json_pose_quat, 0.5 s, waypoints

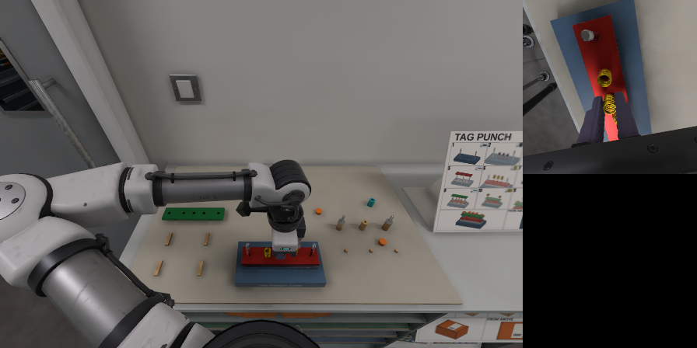R 516 -46 970, -1 0 -100, 100 -1 -1, 15. Base. Head 0 42. Camera 254 0 1455, 74 0 -67, 0 -100 0
{"arm": {"position": [0.516, -0.046, 0.970], "rotation": [0.003, -0.710, -0.704, 0.004], "gripper": 0.015}, "base": [0.000, 0.000, 0.000], "head": [-0.001, 0.734]}

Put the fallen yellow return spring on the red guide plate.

{"arm": {"position": [0.517, -0.048, 0.961], "rotation": [0.005, -0.708, -0.706, 0.004], "gripper": 0.000}, "head": [-0.002, 0.736]}
